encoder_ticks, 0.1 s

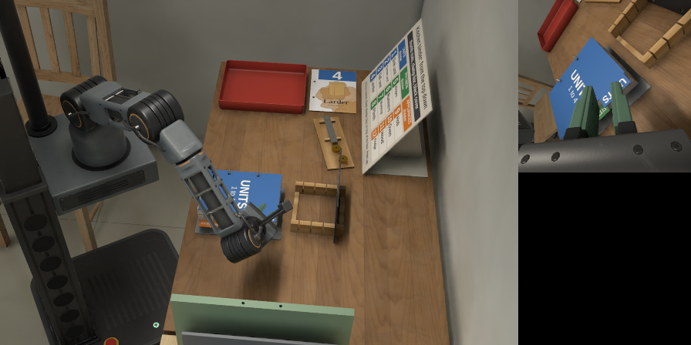R joints 72 58 77 -128 -88 -108, 343 -405 142, 63 63 -46, 42 -77 -47, 18. Torso joints 519. Base. Camera -175 -1387 1464, 32 61 -73, 89 -46 0
2869,2707,2920,591,1048,815,18,519,0,0,2048

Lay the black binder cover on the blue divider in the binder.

2869,2707,2920,590,1048,815,18,519,41,0,2050
